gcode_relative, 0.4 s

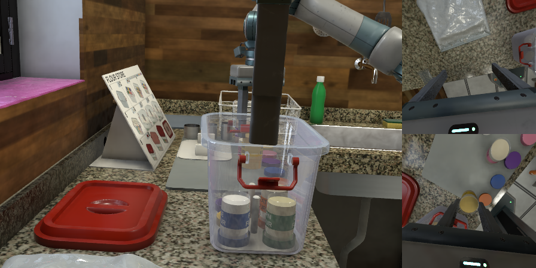R 499 -77 153, 0 0 -100, -88 -47 0, 53. L 481 556 310, 0 0 -100, 0 -100 0, 128. Base. Camera 485 1005 392, 13 -96 -23, -99 -14 4

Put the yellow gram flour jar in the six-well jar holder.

T1 G91 G1 X-0.1 Y0.3 Z90.1 A0.0 B0.0 C0.0 S47.2
